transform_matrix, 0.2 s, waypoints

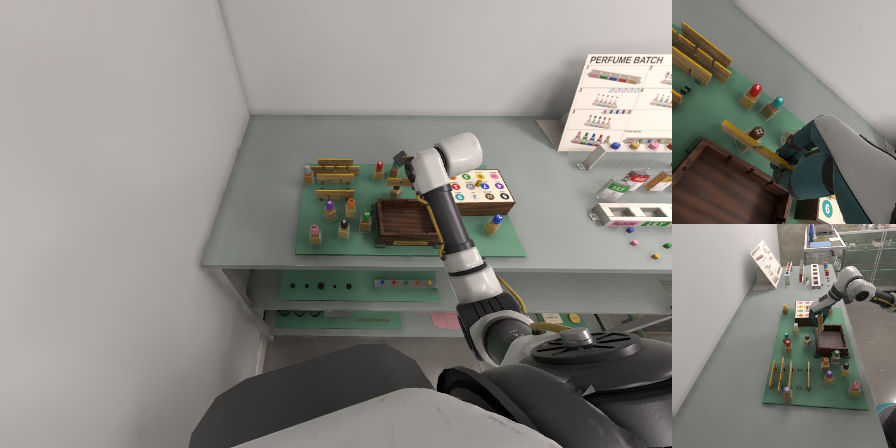R 511 -384 110, 0 0 -100, 95 -31 0, 0, tips 15 42 124, 24 51 125, 6 52 124, -10 43 57, -22 41 52. Base. Camera 65 -25 656, 57 -16 -80, -28 -96 0
matrix: 0.306 0.952 -0.003 0.511 0.952 -0.306 -0.004 -0.384 -0.005 -0.002 -1.000 0.110; gripper: 0.000; thumb: 0.015 0.042 0.124; index: 0.024 0.051 0.125; middle: 0.006 0.052 0.124; ring: -0.010 0.043 0.057; little: -0.022 0.041 0.052
base: 0.000 0.000 0.000

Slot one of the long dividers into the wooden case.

matrix: 0.306 0.952 -0.003 0.505 0.952 -0.306 -0.004 -0.382 -0.005 -0.002 -1.000 0.107; thumb: 0.015 0.047 0.122; index: 0.022 0.047 0.124; middle: 0.006 0.051 0.123; little: -0.021 0.040 0.053
base: 0.000 0.000 0.001
